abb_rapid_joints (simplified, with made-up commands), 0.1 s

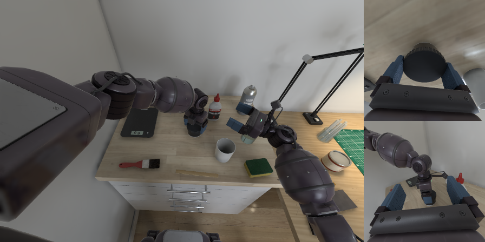R joints 6 23 -5 99 -68 49 -80, 552 -190 212, 51 85 11, 86 -51 0, 94. L joints 76 9 -100 48 94 -61 -159, 627 -44 51, 1 0 -100, -55 -84 0, 84. Torso joints 373. Camera 135 3 618, 68 3 -74, 4 -100 0
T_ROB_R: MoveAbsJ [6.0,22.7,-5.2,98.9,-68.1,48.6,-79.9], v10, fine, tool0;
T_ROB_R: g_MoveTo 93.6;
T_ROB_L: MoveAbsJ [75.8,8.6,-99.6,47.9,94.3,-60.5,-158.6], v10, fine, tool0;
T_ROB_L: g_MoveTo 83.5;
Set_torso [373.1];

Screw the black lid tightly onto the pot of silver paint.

T_ROB_R: MoveAbsJ [6.1,22.7,-5.2,98.8,-68.1,48.6,-79.9], v10, fine, tool0;
T_ROB_L: MoveAbsJ [75.5,8.4,-99.7,47.7,94.2,-60.4,-158.7], v20, fine, tool0;
T_ROB_L: g_MoveTo 94.0;
